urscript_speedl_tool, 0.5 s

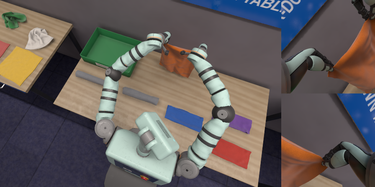R 348 786 542, 17 96 22, 59 -28 76, 0, tips 13 31 105, 18 41 105, 4 41 105. L 158 785 621, 15 96 23, -54 28 -79, 0, tips 10 -34 106, 18 -40 105, 2 -42 106. Base. Camera 1122, 0 94 34, 100 0 0

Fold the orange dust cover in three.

speedl(in_tool([0.009, 0.042, 0.048, -0.11, -0.01, 0.00]), a=5) # right
rq_move(253) # right
set_thumb([0.000, 0.000, 0.000]) # right
set_index([0.000, 0.000, 0.000]) # right
set_middle([0.000, 0.000, 0.000]) # right
speedl(in_tool([-0.014, -0.041, 0.047, 0.11, 0.01, -0.01]), a=5) # left
rq_move(253) # left
set_thumb([0.000, 0.000, 0.000]) # left
set_index([0.000, 0.000, 0.000]) # left
set_middle([0.000, 0.000, 0.000]) # left
set_base([0.000, 0.000, 0.000])
